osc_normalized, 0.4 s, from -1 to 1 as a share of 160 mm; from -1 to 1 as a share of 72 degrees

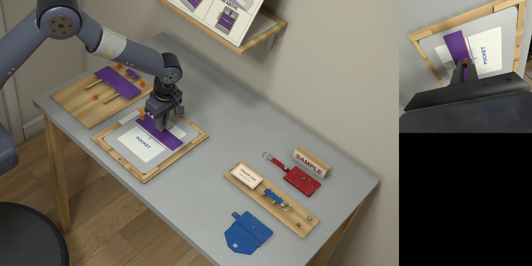R 528 -295 67, 0 1 -100, -100 -1 0, 11. Base. Camera -298 -1020 1212, 56 40 -73, 67 -73 13

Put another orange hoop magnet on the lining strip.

[0.079, -0.294, -0.100, 0.000, 0.000, 0.000, 0.99, 0.000, 0.000, 0.000]
